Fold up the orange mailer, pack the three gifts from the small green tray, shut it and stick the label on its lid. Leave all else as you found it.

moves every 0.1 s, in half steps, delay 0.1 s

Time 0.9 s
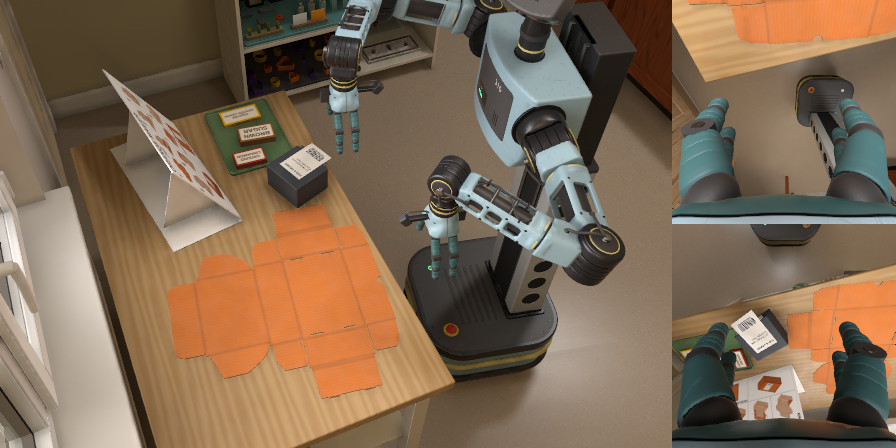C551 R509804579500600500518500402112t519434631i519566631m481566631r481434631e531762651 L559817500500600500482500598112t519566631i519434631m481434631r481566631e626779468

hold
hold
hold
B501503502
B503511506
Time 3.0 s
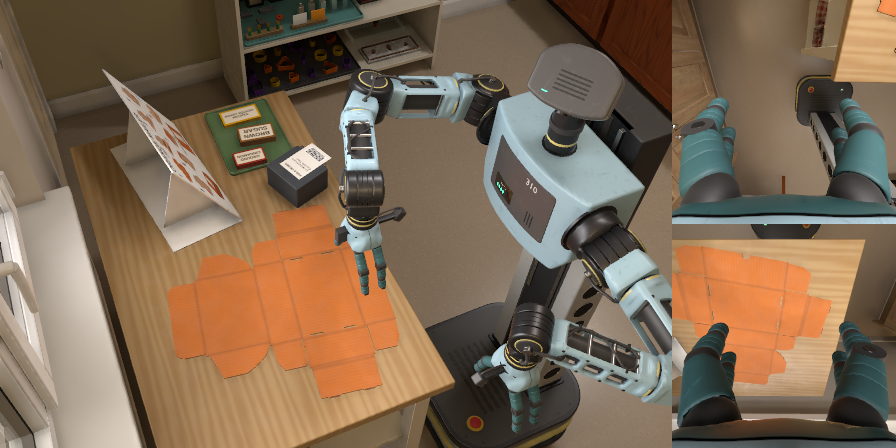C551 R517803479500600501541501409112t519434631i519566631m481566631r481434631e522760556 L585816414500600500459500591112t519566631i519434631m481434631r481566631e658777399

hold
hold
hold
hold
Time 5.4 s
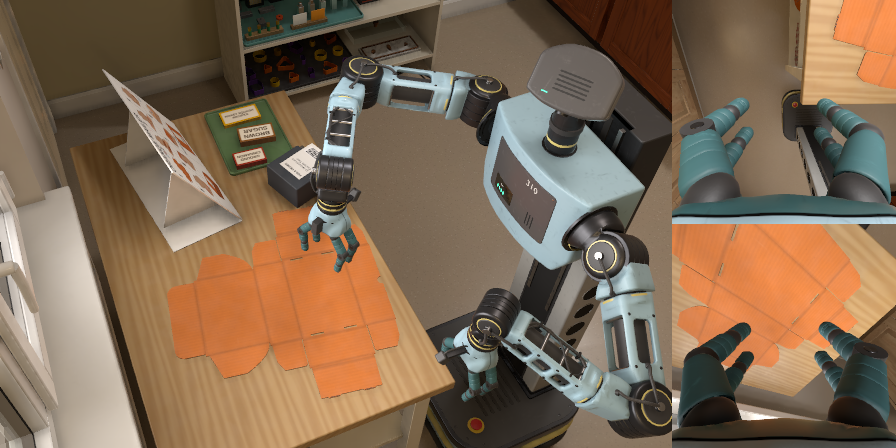C551 R498819499493599489582500442067t519460631i519543631m481543631r481457631e519770580 L565827432488599502461494592067t519540631i519457631m481457631r481542631e636802400

R397588623495414528500t500504500i500495500m500495500r500505500 L395566612504502525500t500496500i500505500m500505500r500495500
R397588623495414531500t500501500i500499500m500499500r500501500e535534589 L394566611504502525500t500499500i500501500m500501500r500499500
R394588623497414532500t500507499i500492499m500492499r500508499 L394566611504502525500t500493499i500508499m500508499r500492499
R398588619497418535500t500501500i500499500m500499500r500501500 L397566606503502524500t500499500i500501500m500501500r500499500
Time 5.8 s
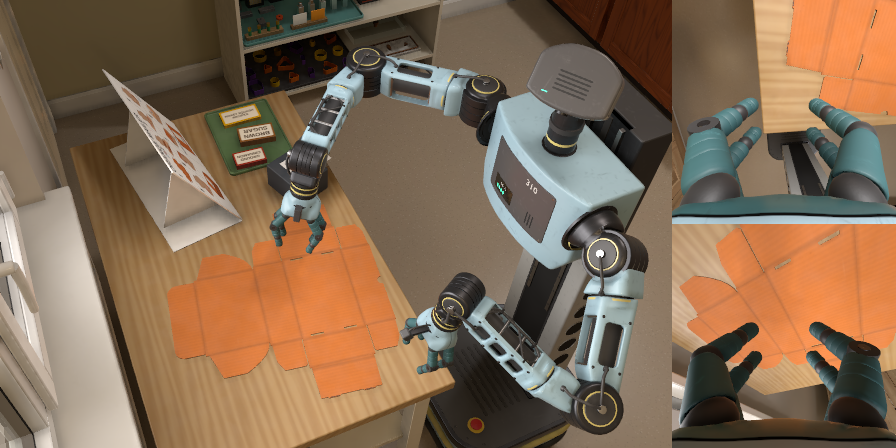C551 R481834518486597479598511487052t519466631i519534631m481534631r481466632e523778598 L547838449476597503463488592051t519533631i519466631m481466631r481534631e619814408

R405588612499424536500t500507499i500490498m500490498r500510498 L405568599504502522500t500494499i500509498m500509498r500491498
R424586593499440532500t500498500i500501500m500501500r500499500 L422572582503502520500t500502500i500499500m500499500r500501500
R446584565501458523500t500498500 L448574556
R470574535501476513500 L472570532501500508500e500520524
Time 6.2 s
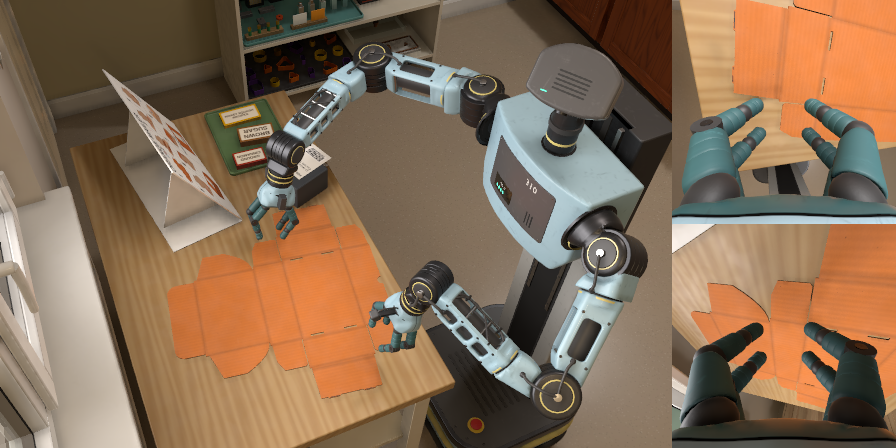C551 R465848536480593470591529528041t519471631i519528631m481528631r481472631e528783607 L531849466465594505466483592041t519529631i519471630m481471630r481529630e608821419

R488560513 L489562512501500506500
R499540502 L499546502
R501522498
L504510498
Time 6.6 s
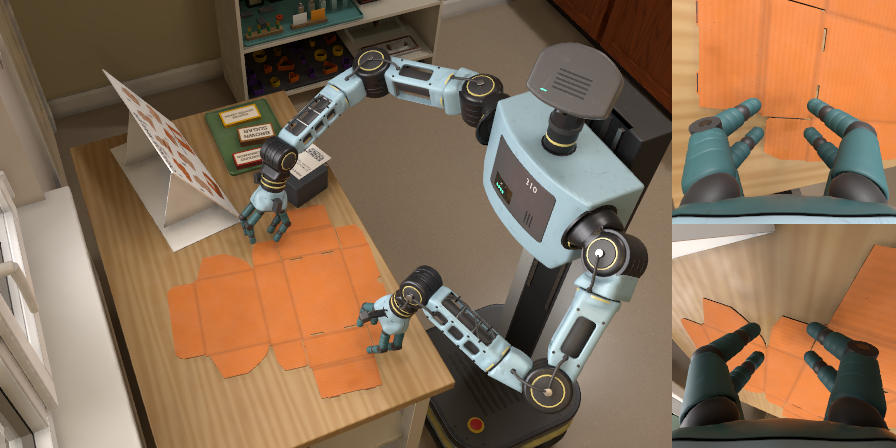C551 R461859541479592467586534538047t519468631i519532631m481532631r481469631e529786607 L527859470462592505467481593047t519532631i519468631m481468631r481532631e608824422

hold
hold
hold
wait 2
R504496498 L504498498
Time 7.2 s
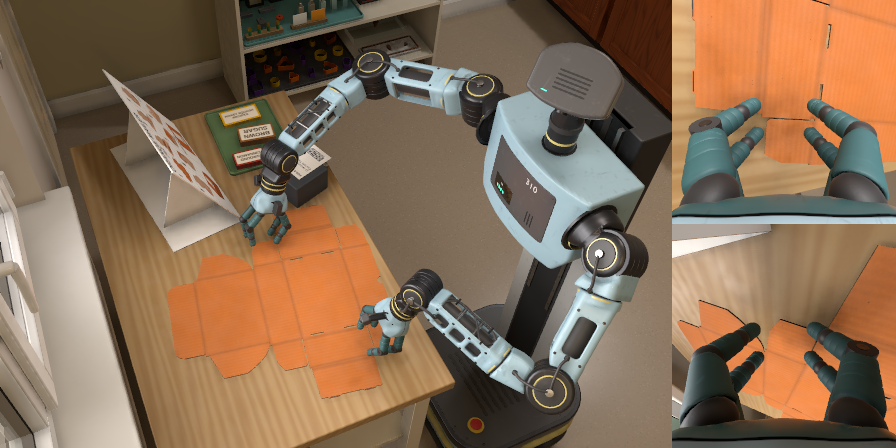C551 R461860541478592468586534538047t519468631i519532631m481532631r481468631e528787606 L527860470461592505467481593047t519532631i519468631m481468631r481532631e609825422

R505494496
hold
hold
R503498500
hold
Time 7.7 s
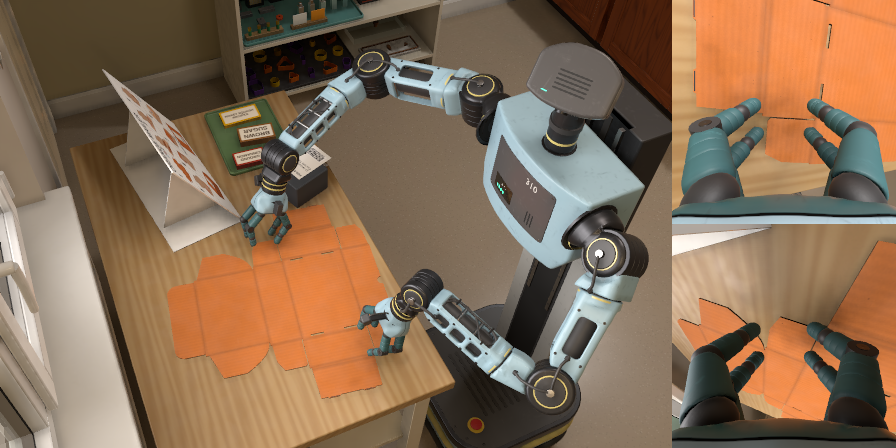C551 R461860540478592468586534538047t519468631i519532631m481532631r481468631e528787606 L527860469461592505467481593047t519532631i519468631m481468631r481532631e609825422

hold
R500502503 L500504500
R499506504 L499508502
R500510503 L494512505
R506510499 L490510507
R517508490 L490508507
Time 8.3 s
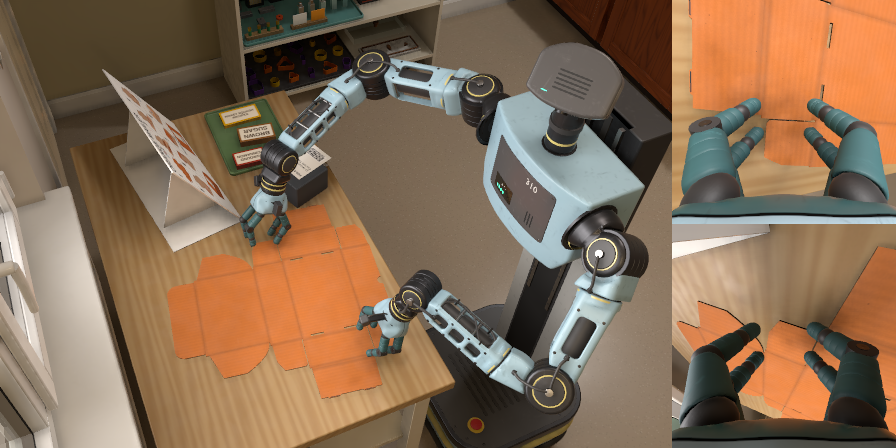C551 R460861541478592467586534538047t519468631i519532631m481532631r481468631e528787606 L526862470461592505467481593047t519532631i519468631m481468631r481532631e609825423

R528504478 L499504502
R540500462 L524500490
R547498448 L552498476
R553498437 L574498465
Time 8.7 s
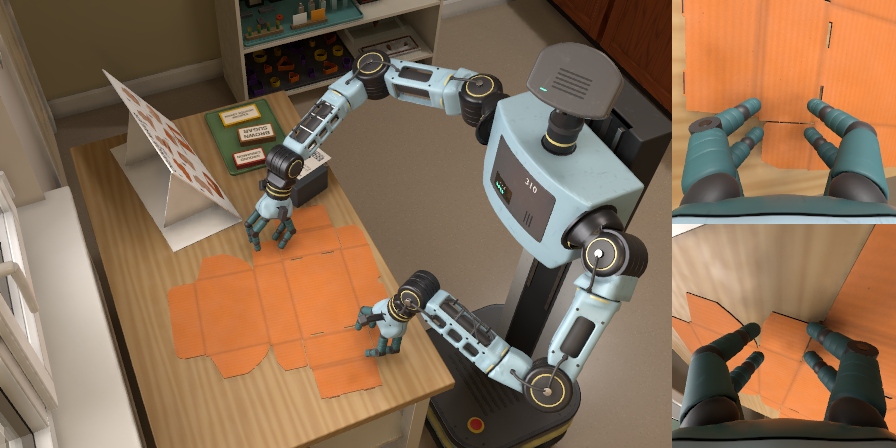C551 R464862537478592468586534538047t519468631i519531631m481532631r481468631e529787607 L527862470461592505467481593047t519532631i519468631m481468631r481532631e608825423

R555498431e490500483 L584498459
R554498428i500502500e488498479 L586500459
R554500428e486498475 L586500459
R554498428 L586500459
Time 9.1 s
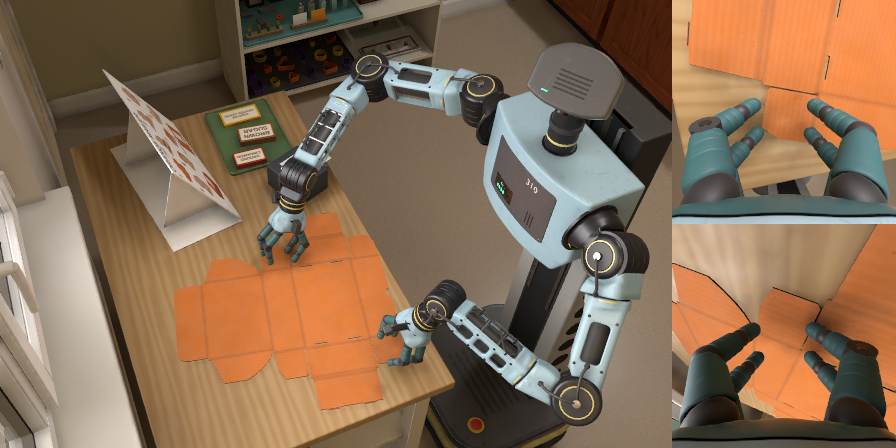C551 R473862526478592468586534538046t519468631i519530631m481532631r481468631e527787604 L540862464461592505467481592047t519532631i519468631m481468631r481532631e620824417

R556500429i500503500 L586500459e581456452
R555498431i500504501 L585500460
R552498434i500505501 L580498464
R538490451i500506501 L563490471
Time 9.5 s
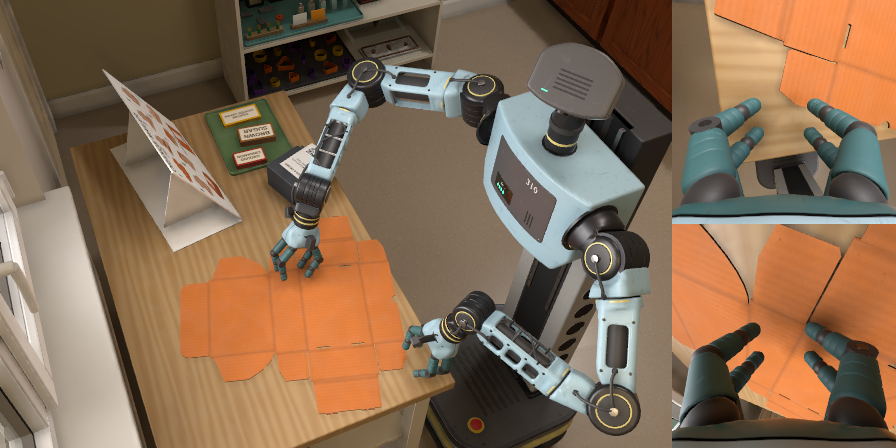C551 R481862515478592468586534538046t519468631i519530631m481532631r481468631e525788600 L553862457461592505467481592047t519532631i519468631m481468631r481532631e634818409

R522480469 L543480481
R520466490500502500500 L519466491500500497500
R530458502504502498500i500499500 L498460499499500492500
R566468511510502497500 L470466508498500486500
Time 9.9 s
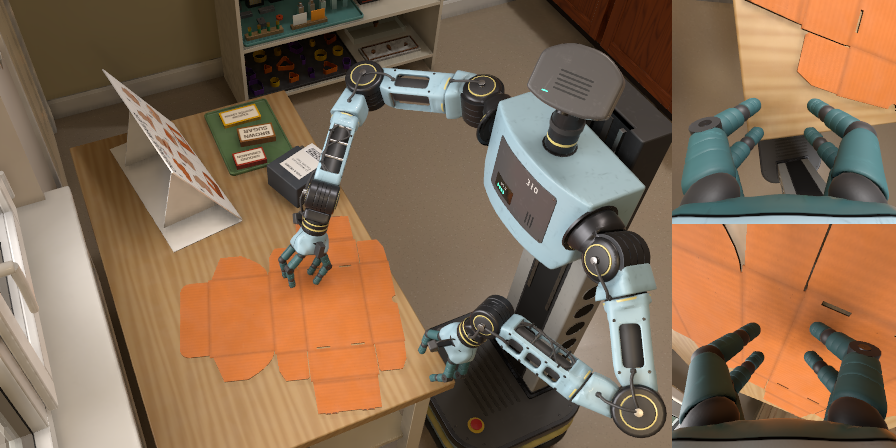C551 R486858510478592468586533537051t519468631i519535631m481532631r481468631e524788597 L560859454461592505467481592047t519532631i519468631m481468631r481532631e642811405

R604484513513502495500i500497500 L444482516498498479500
R630498514517502493500 L425494522497498473500
R642504515519504491500e500498500 L418498525495498472500
R646506516519504491500e496498492 L417498527495498472500
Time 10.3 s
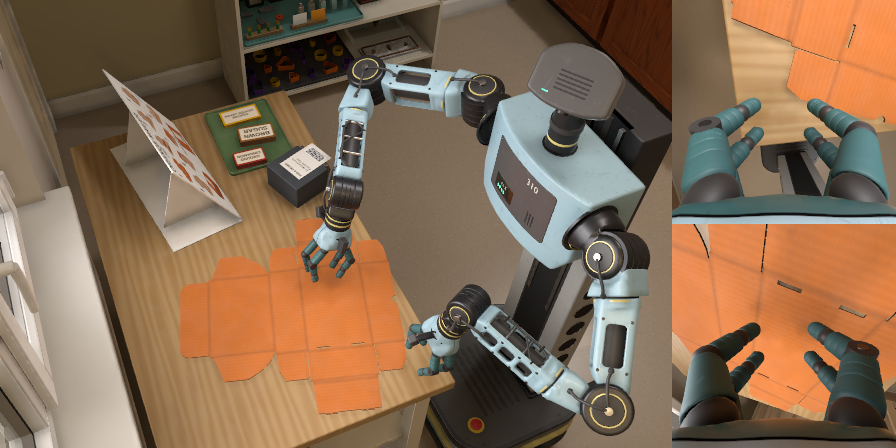C551 R502856512480595475588529538048t519468631i519532631m481532631r481468631e525786599 L551856456473596504464486592047t519532631i519468631m481468631r481532631e629817408

R649506516519504491500 L417498527494498474500
R649506516519504491500 L419500528497498473500
R648506513520502490500 L419500528496498475500
R643510507519502491500 L422504533497498476500
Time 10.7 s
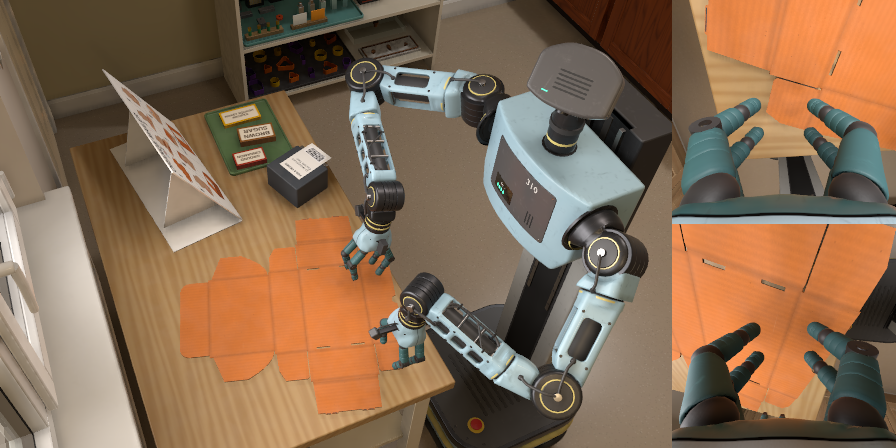C551 R525857515483597485590521539048t519468631i519532631m481532631r481468631e524786598 L538856460488599502462494592047t519532631i519468631m481468631r481532631e609820417

R633512497516502492500 L427508536497498480500
R609518482512502494500 L442514547498498486500
R579520468 L459518550
R548516471 L478514538
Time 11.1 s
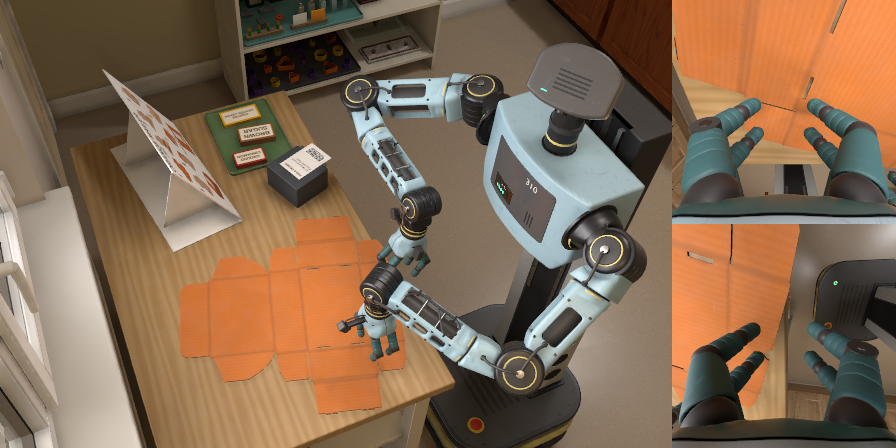C551 R545859514487599494591515539048t519468631i519532631m481532631r481468631e521791588 L526858466500600500460500592047t519532631i519468631m481468631r481532631e593818428

L491508523
Le494494501
hold
hold
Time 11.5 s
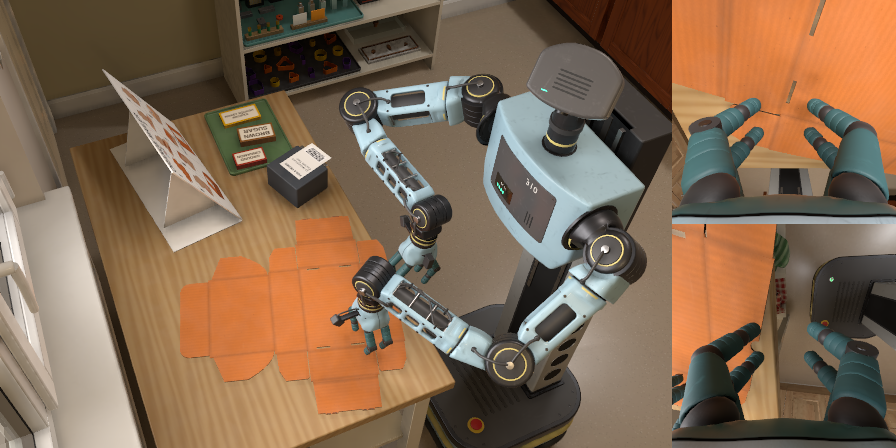C551 R549860511487599495591514539048t519468631i519532631m481532631r481468631e521794580 L524859470500600500460500592047t519532631i519468631m481468631r481532631e589817433

L501500498
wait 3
R502500501
hold
R502502501
hold
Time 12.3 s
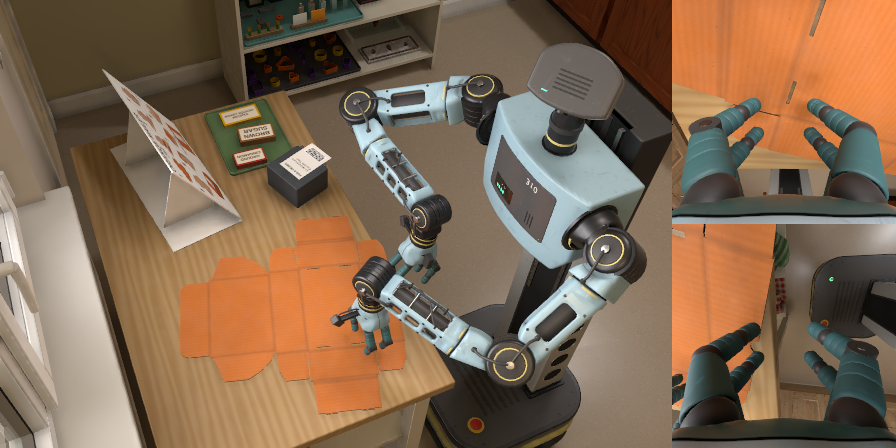C551 R549861511488599495591514539048t519468631i519532631m481532631r481468631e521794581 L524860470500600500460500592047t519532631i519468631m481468631r481532631e589817432

R502500501
hold
hold
R487490515497500500500 L484490491500502507500
R468482531493498500500 L462482480500502514500
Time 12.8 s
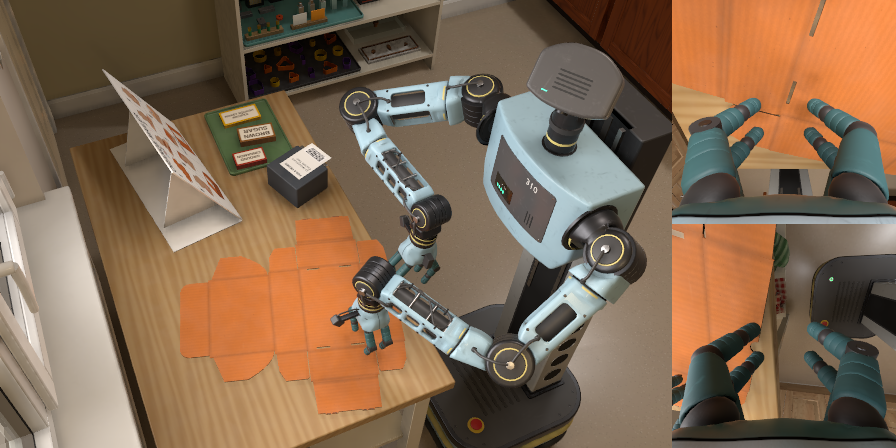C551 R549861512488599495591514539048t519468631i519532631m481532631r481468631e521794581 L524860470500600500460500592047t519532631i519468631m481468631r481532631e589817432

R438480559488498499500 L427478465501502526500
R415482581484498498500 L398482454502502536500
R397486599481498499500 L378486444502504541500
R391488604478496499500 L369490438502504546500
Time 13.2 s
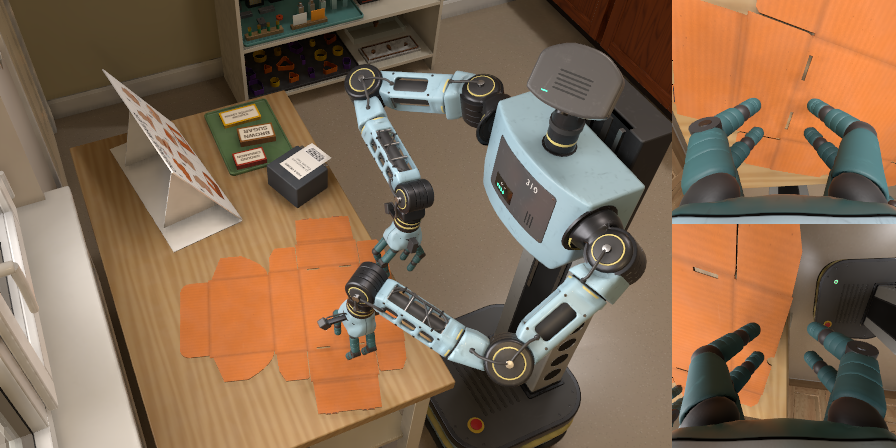C551 R539858521489599488591515539048t519468631i519532631m481532631r481468631e524790596 L512857464487599501462494592047t519532631i519468631m481468631r481532631e588814431

R391490604480496500500 L369492438502504548500
R396492597480496500500 L377496441502504546500e480480508
R418508579484498501500 L405510451500504537500
R444524554 L436524466500502527500
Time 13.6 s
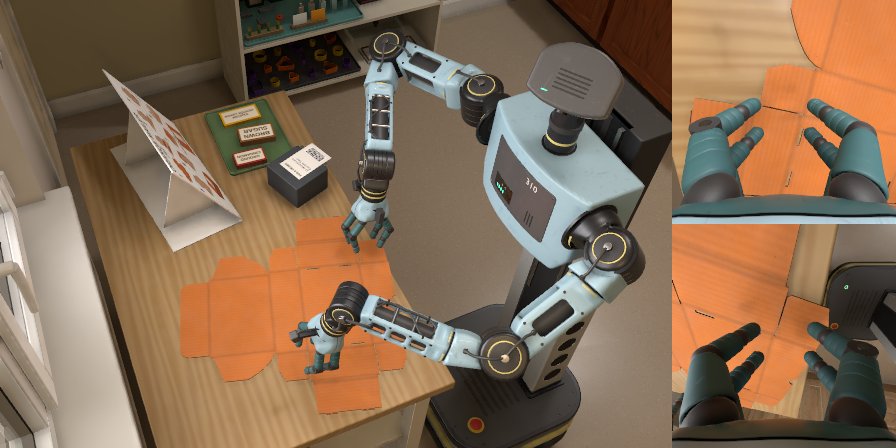C551 R521857537490597476590519539048t519468631i519532631m481532631r481468631e539783620 L490856455464593503466484593047t519532631i519468631m481468631r481532631e585811433

R473534527 L467532481
R490532510499500502500 L487532491
R499526502 L497528498
R502520501 L500522500
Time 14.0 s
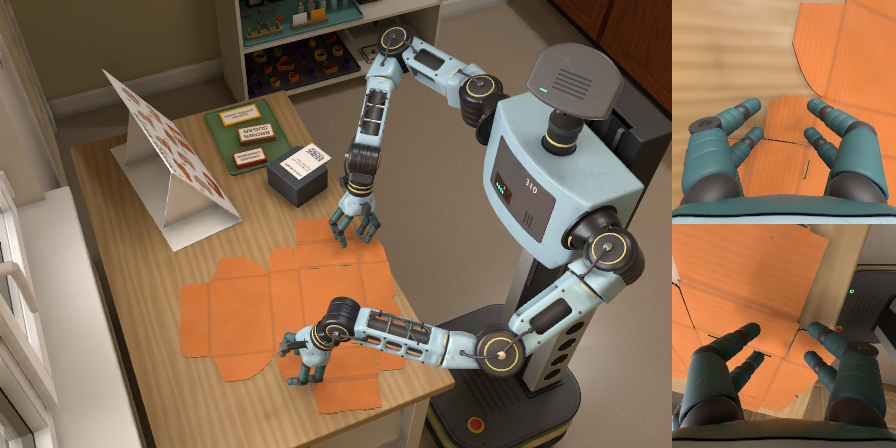C551 R516862542490596473590520539048t519468631i519532631m481532631r481468631e544782625 L484861451456590503469481593047t519532631i519468631m481468631r481532631e583811434

R503512500
L503506500
Ri500501500
hold
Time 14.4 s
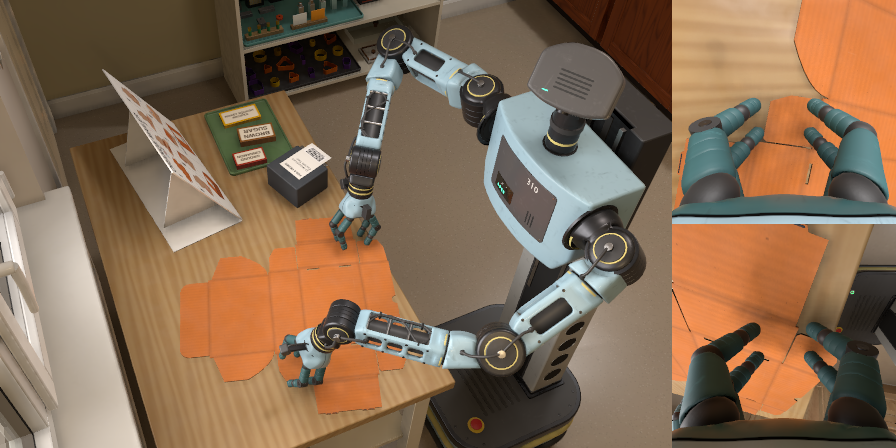C551 R516863542490596473590520539046t519468631i519531631m481532631r481468631e544783624 L484862451455589503469482593047t519532631i519468631m481469631r481532631e583812435

hold
R496500495i500502501 L507502505m500498501
R494498491 L512498504
R495496487i500502501 L527498500
R498496482i500501501 L539496491503500500500m500498501
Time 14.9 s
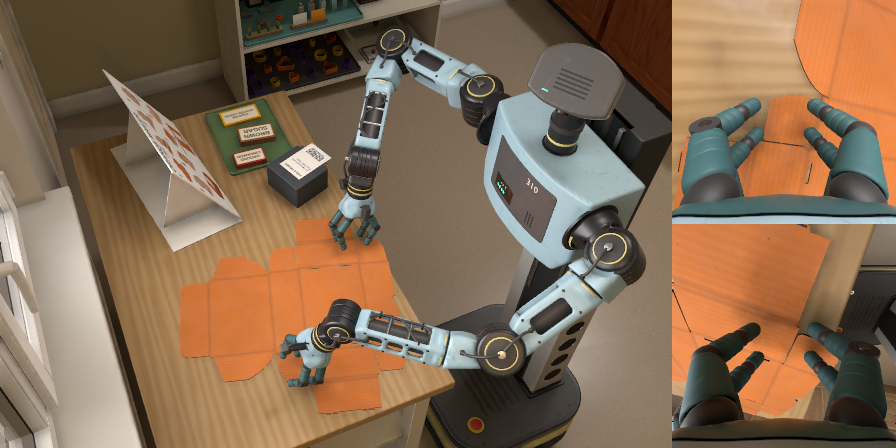C551 R516863541490596473590520539048t519468631i519532631m481532631r481468631e543783624 L484862452455589502469482593047t519532631i519468631m481469631r481532631e584812435

R505496479 L554496480
R511498478 L564498472502500497500
R515498479 L571498467m500498500
R515498479i500499500e485500487 L573500466502500494500
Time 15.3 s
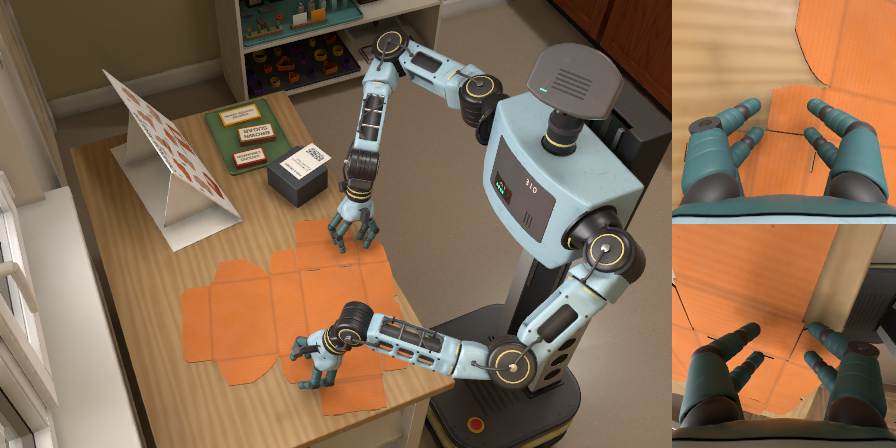C551 R516863539490596473590520539049t519468631i519533632m481532631r481468631e541784622 L491862450456590503469481593047t519532631i519468631m481468632r481532631e590815429

R516498477e481498482 L573500466
R515498476 L573500466
R515500476 L573500466502500497500e557500455
R515498476 L572500468503500495500
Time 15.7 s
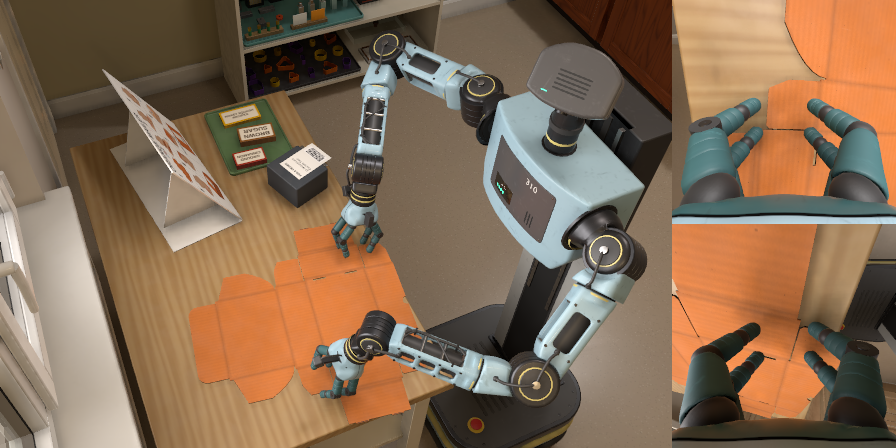C551 R518863535490596473590521539049t519468631i519533632m481532631r481468631e539784620 L503862444457590504468481593047t519532631i519468631m481467631r481532631e600818421

R515498476 L574500469
R516498474 L573500471502500494500m500500499
R513500475 L570500471m500501500
R514498478i500499499 L562498475m500501500
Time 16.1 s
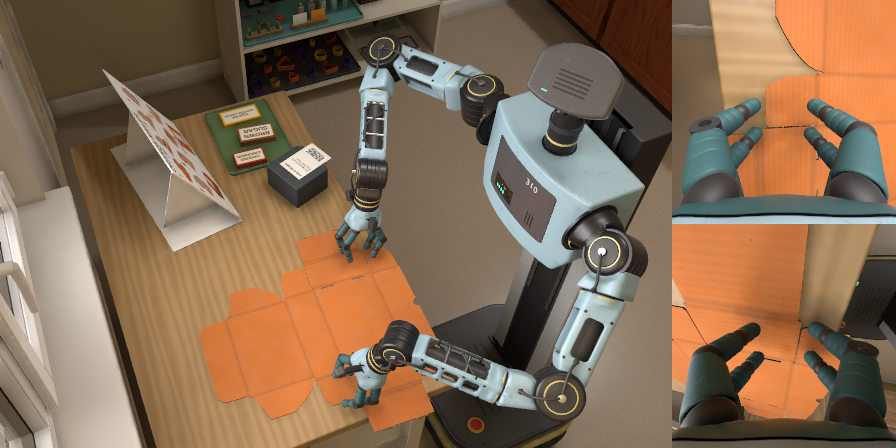C551 R520863531490596473590521539049t519468631i519533632m481532631r481468631e536784617 L514862439459591505468481593047t519532631i519468631m481467631r481532631e610817414

R510486485 L547486479
R513470492 L528472488501500496500
R526462491504502501500 L515462513499500487500
R547464482512502501500 L511462547497498476500
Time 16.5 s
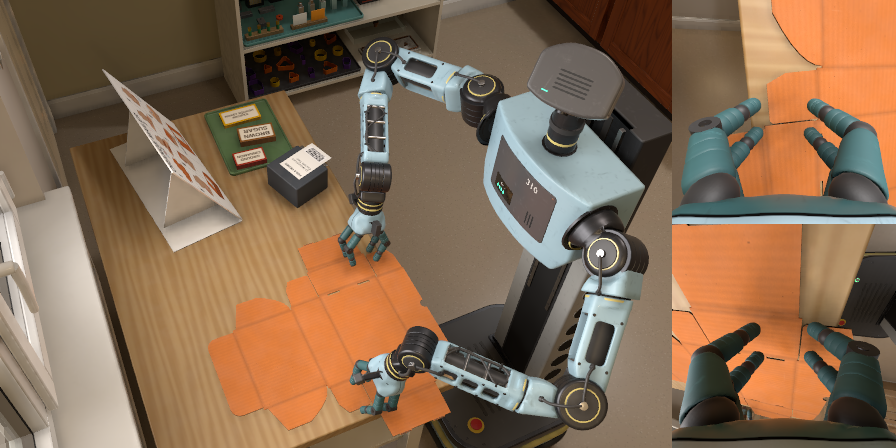C551 R522861528490596473590521539048t519468631i519532631m481532631r481468631e535784616 L523860436461592505467481593047t519532631i519468631m481468631r481532631e617816410

R575478468522502501500 L511474587495496462500
R595492453526504501500 L515488617493496451500
R606504441529504501500 L515500634493496448500e381500580
R607512436526504501500 L512508634493496451500e389496590
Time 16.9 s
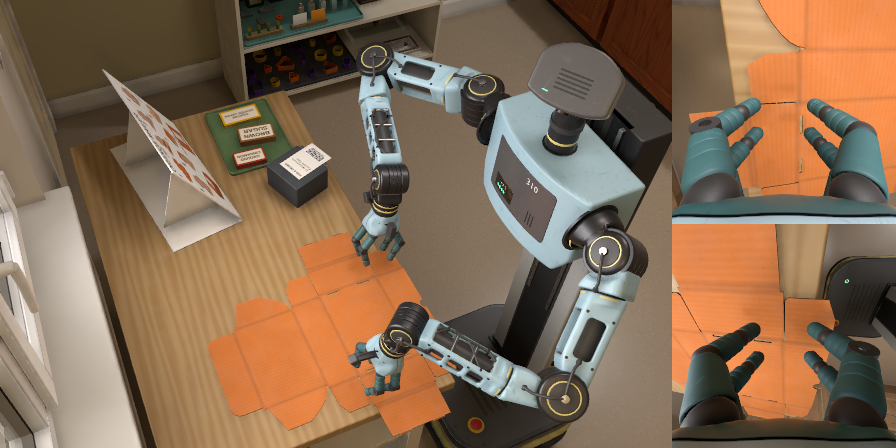C551 R531857524489598482590518539048t519468631i519532631m481532631r481468631e529785608 L525856447477597503463488592047t519532631i519468631m481468631r481532631e607816415

R591518438519502501500 L502512614494498467500
R571520445 L492516590497498480500
R545516461 L490514555
L495508528
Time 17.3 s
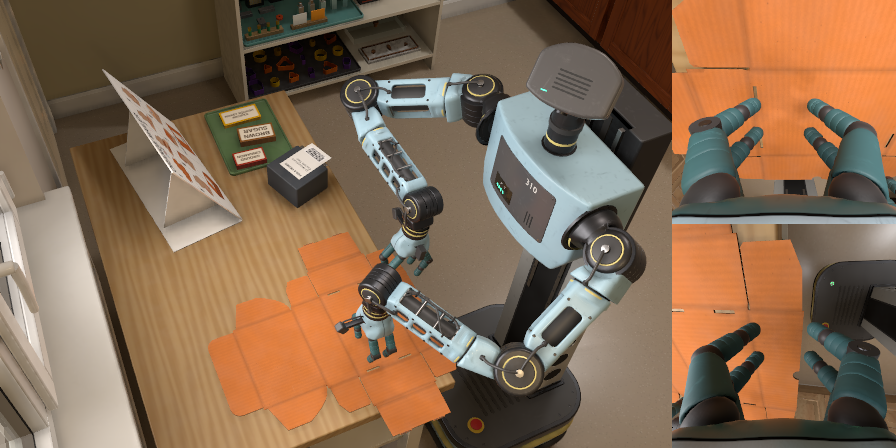C551 R546859515487599494591514540048t519468631i519532631m481532631r481468631e521791585 L526858466499600500460500592047t519532631i519468631m481468631r481532631e591816428

hold
hold
hold
hold
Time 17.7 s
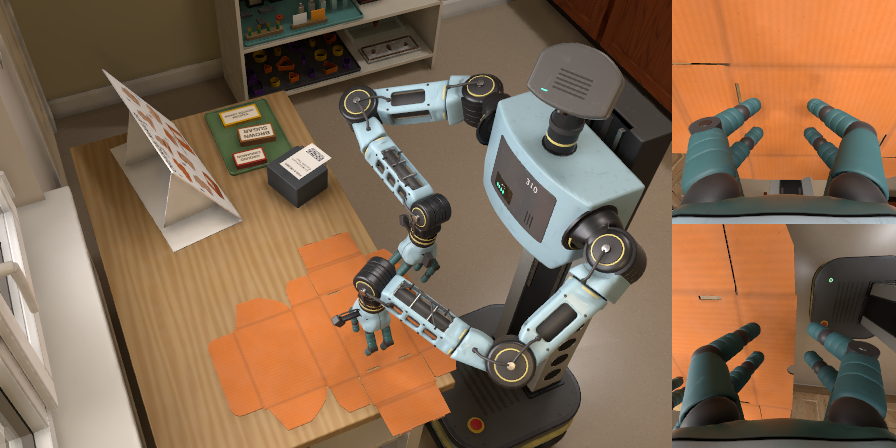C551 R549861512488599495591514540048t519468631i519532631m481532631r481468631e521793581 L525859469500600499460501592047t519532631i519468631m481468631r481532631e589816431

R498512506495500514500 L496506502
R496526509487500528500 L491514506
R487536511484500540500 L486524510
R483536507482500539500 L483530510
R472518497487500528500 L486532510
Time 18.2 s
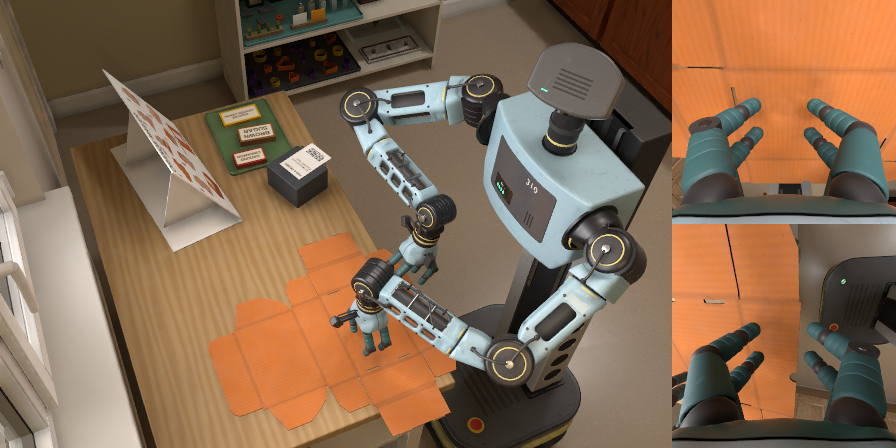C551 R548864513476597490589526539048t519468631i519532631m481532631r481468631e521795582 L523861470500600500460500592047t519532631i519468631m481468631r481532631e589816432

R467498491493500513500 L491532506
R467466488502500497500 L496526502
R468442487507500483500 L500520500
R455430480514500470500i500498500 L501522498
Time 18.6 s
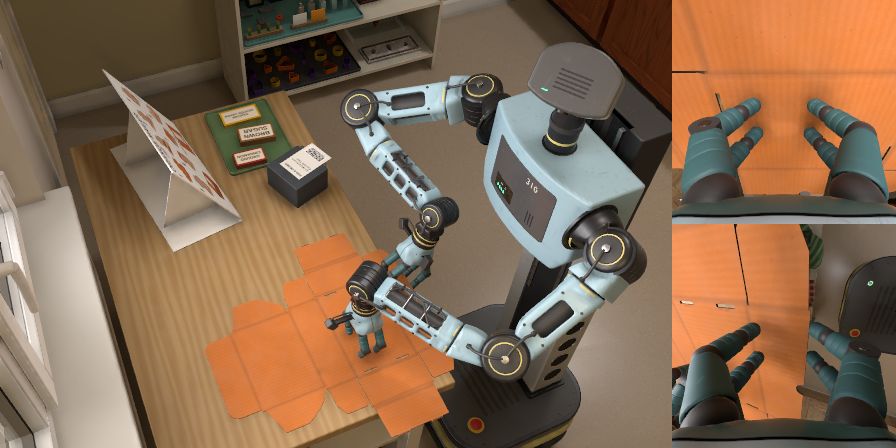C551 R543865513466593485585537537049t519468631i519534631m481534631r481468631e522795583 L521865471500600499460501592047t519532631i519468631m481467631r481531631e588817435

R440432474518500458500m500495499
R424444465518500454500i500494500m500493499 L503522500r500501501
R416460459517500456500i500492500m500491499 Lt500501501m500501501
R411480456i500491500m500490499
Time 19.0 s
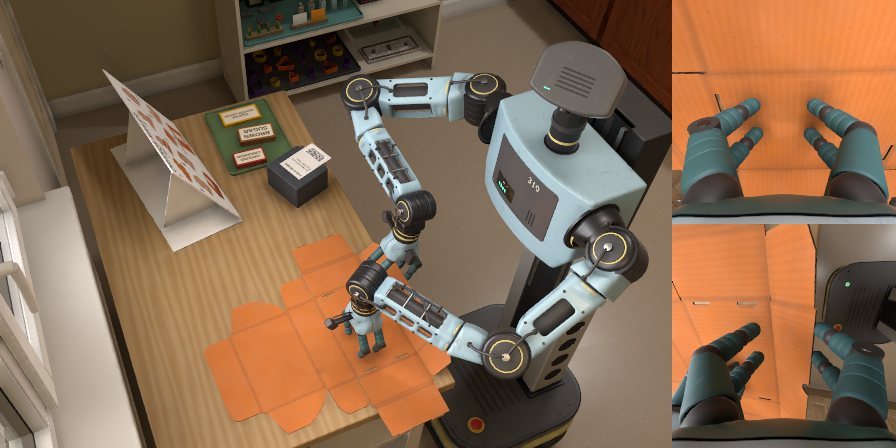C551 R536855510485599494590517540053t519468631i519538631m481538631r481468631e520787584 L521865471500600499459500591048t519531631i519468631m481468631r481532630e587816435

R413496457504500488500i500491500m500489499
R422516464497502500500i500492499e496498475
R434530472495502507500i500493499m500491499 Lt500502501i500501501r500501501
R454530482497500508500 Lm500501501
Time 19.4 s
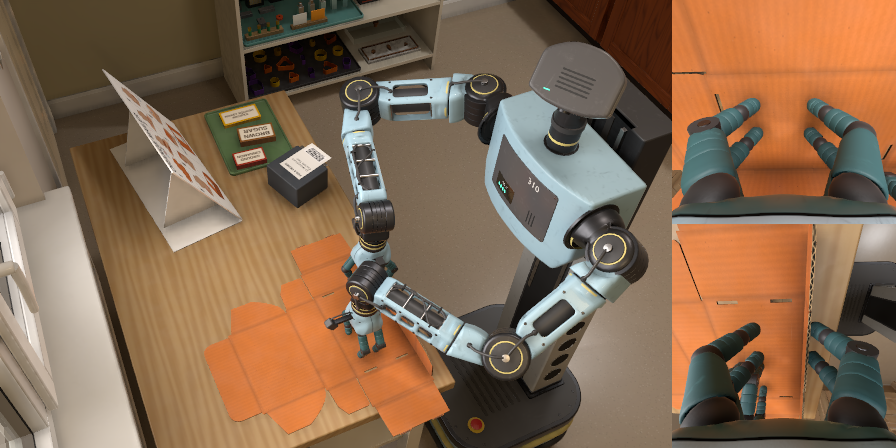C551 R523853503497600499591504540048t519468631i519532631m481533631r481468631e519786579 L521865471499600500459500591048t519531631i519468631m481468631r481532631e587817435

R474522489498500506500m500494500 Lr500502501
Ri500498500m500496500
Lt499502500
Ri500499500m500497500
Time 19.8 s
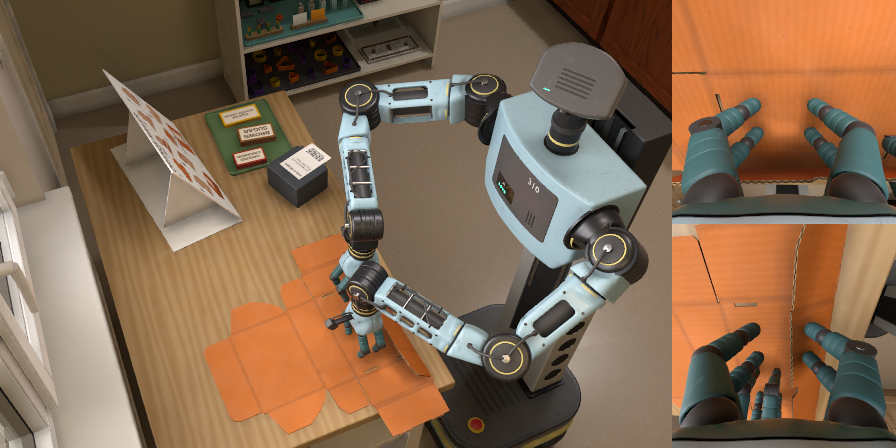C551 R517857501494600497591507540045t519468631i519529631m481530630r481468631e519787577 L521865471499600500459500591048t519532631i519468631m481468631r481532631e587817435

Rm500497501
Ri500499500m500498501
Ri500501500
R500500503500500500500t500505500i500499500m500499500r500505500 Lt500501500
R508490506501498498500i500499500m500499500
R523482512503496495500t500505500i500500501m500500499r500505500
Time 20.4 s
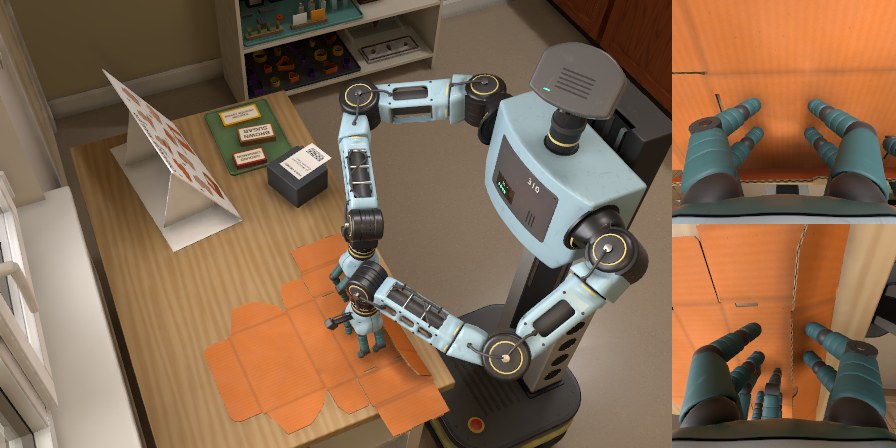C551 R517857501494600497591507540044t519470631i519530631m481530631r481470631e519787577 L521865471500600499459500591048t518532631i519468631m481468631r481532631e587817435

R541474515503494492500t500505500i500501500m500501500r500505500
R561480514504494491500t500505500i500499500m500499500r500505500 L502512497m500500501
R579492510503496492500t500505500i500499500m500500501r500505500 L501494496503500500500
R586510500503498492500t500505500i500499500r500505500 L497462483509500504500t501501500
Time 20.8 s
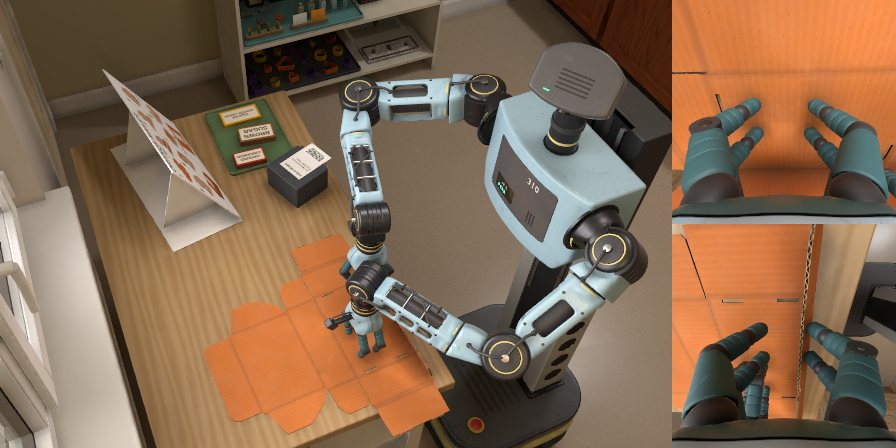C551 R524854503497600499590503543038t519477631i519531631m481531631r481476631e519786579 L521865471500600499460501591048t518533631i519468631m481468631r481532631e587817435

R579522485t500505500r500505500 L494422464522500511500m500500501r500501501e519484452
R564532472t500505500r500505500 L494384439538498520500t500499500r500499500e537480428
R545538461t500505500m500500499r500505500 L498366417553496526500m500500499e555482416
R530540458t500505500r500505500 L499364401562494530500i500499499r500499499e569488417
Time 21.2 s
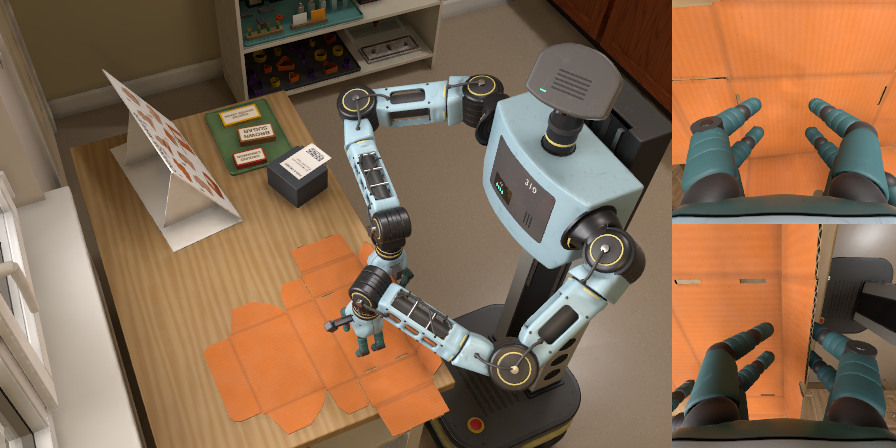C551 R535857501500600500590500543032t519483631i519530631m481531632r481482631e519788575 L519853465494599512459486590048t519533631i519468632m481468632r481533632e590815429

R520534462t500505500r500505500 L501372392570494533500
R511524474500500500500t500505500r500505500 L506398389573494535500
R508514486t500505500r500505500 L511428385579494537500
Rt500505500r500505500 L516456381581494538500
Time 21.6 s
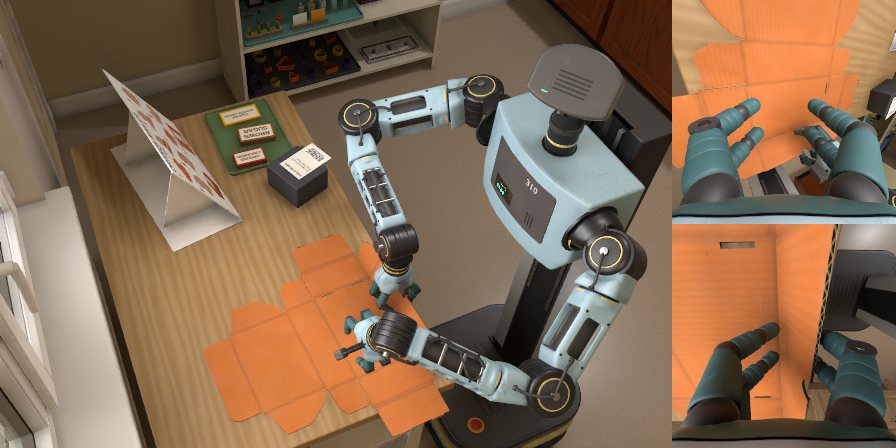C551 R538863495500600500590500543025t519489631i519530631m481531631r481487631e520792568 L519834450476584548463447576048t518532631i519468631m481468631r481532631e602814417

Rt500505500r500505500 L520476379584492541500
R503498502498500499500t500505500r500505500 L521492382581492541500
R505496503497498498500t500502500i500499500 L521506392575492536500
R511488508491498496500t500504497i500490498m500491499r500508496 L516526416559492530500
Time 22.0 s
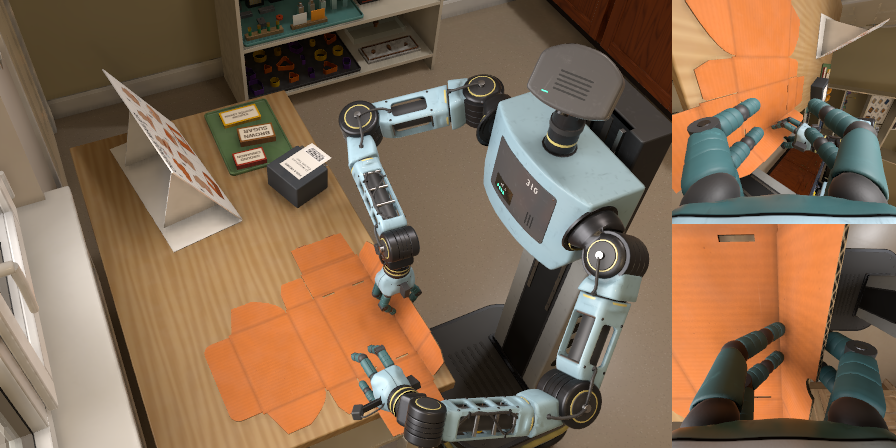C551 R539863494500600500590500543020t519495631i519530631m481531631r481493631e520792567 L522829431459548577477412542049t518532631i519468631m481468631r481532631e614819414

R519480511483496493500t500513493i500476493m500476494r500519489 L511548447540494519500
R527470514478496489500t500519488i500466486m500466487r500528480 L506568475522496511500
R530466517475494487500t500517490i500471487m500471487r500525482 L503582492
R532464518473494486500t500513492i500476488m500477489r500520485 L503582500503500502500
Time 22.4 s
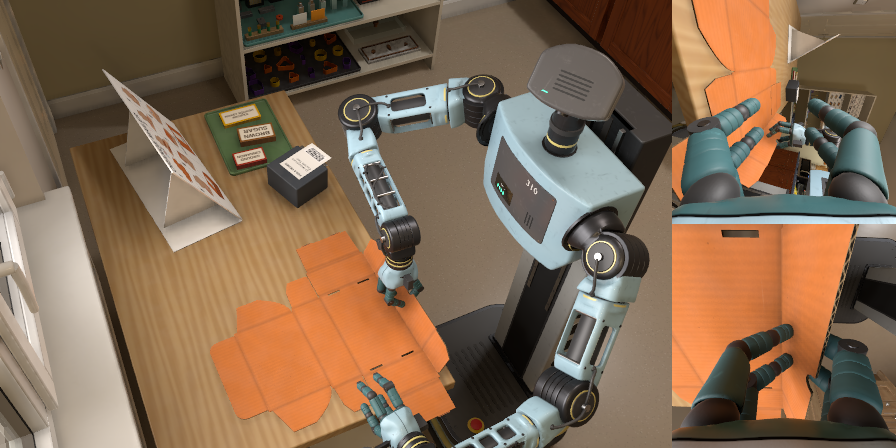C551 R542860496505599491589500545000t519503626i519517628m481517628r481504626e520792572 L523836422452524585486403520049t518532631i519468631m481468631r481532631e614822417

R532464518472494485500t500512493i500477489 L502570501
R530466517473494486500r500519486 L502550504
R527472514477496488500
R520480510484496491500 L502510504
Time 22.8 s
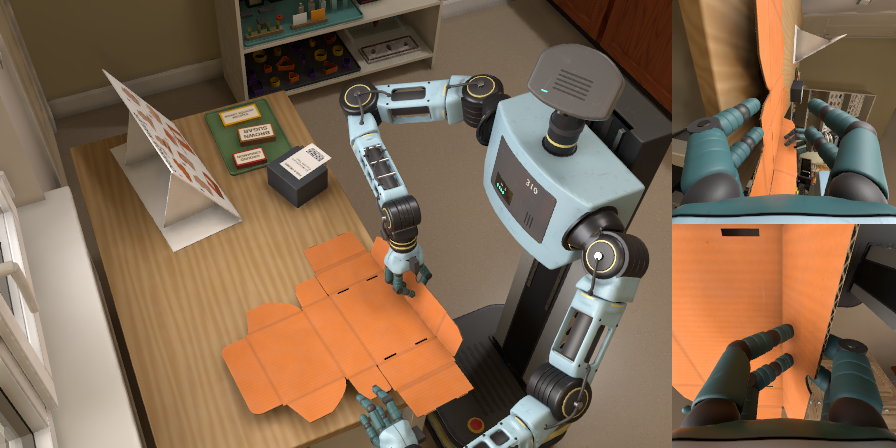C551 R547854498513597477588500548000t519503626i519516628m481517628r481504626e521792583 L523847422452523585487403519049t518532631i519468631m481468631r481532631e612823419

L502502501
R505496503495498497500
hold
hold
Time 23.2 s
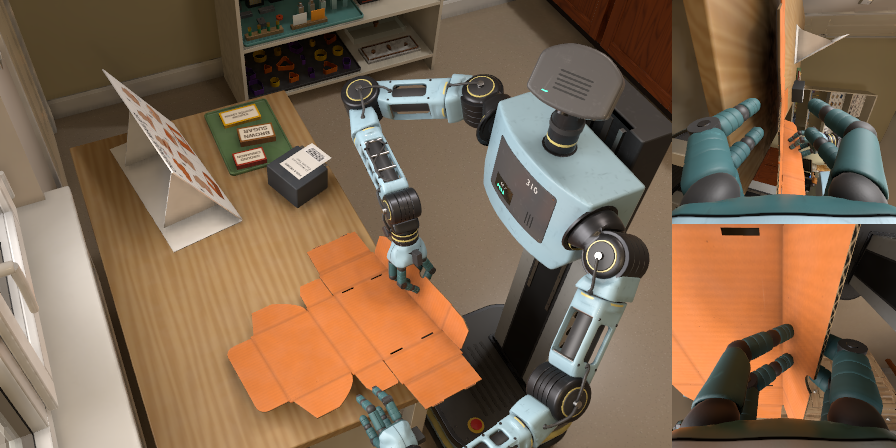C551 R548852499515595472587500549000t519503626i519517628m481517629r481504626e522791587 L523848422452523585487403519049t518532631i519468631m481468631r481532631e612823419

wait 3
L500498503
hold
L501498506
hold
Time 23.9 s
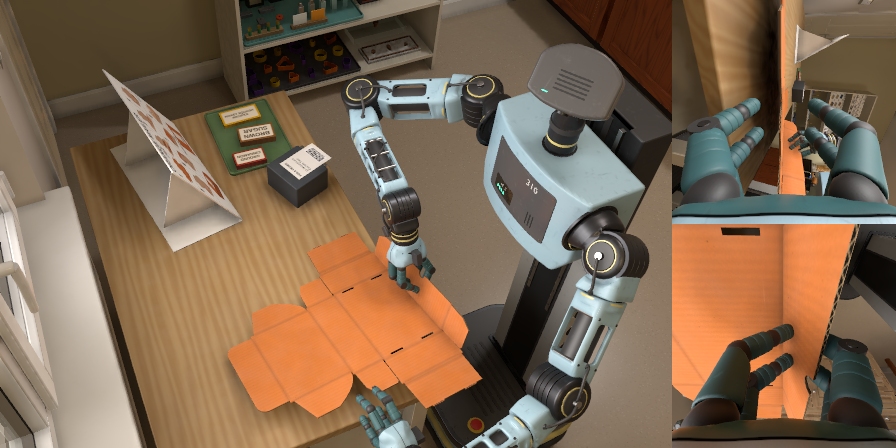C551 R548852499516595472587500549000t519503626i519517628m481517629r481504626e522791588 L523847422452523585487403519049t518532631i519468631m481468631r481532631e612823419

hold
hold
L495502514t500495500i500505500m500505500r500495500
L489506526
L479510546t500495500m500505500r500495500
